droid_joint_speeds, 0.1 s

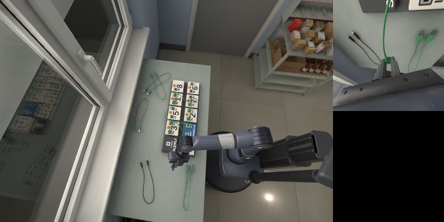R joints -10 21 78 25 66 78, 531 169 908, 21 43 -88, -93 -17 -31, 15. Torso joints 277. Base. Camera 559 245 1935, 5 -38 -93, -99 -13 -1

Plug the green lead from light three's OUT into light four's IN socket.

[-0.18, -0.25, -0.07, -0.65, 0.11, -0.46, 1.00, 0.000, 0.000, 0.000, 0.00]
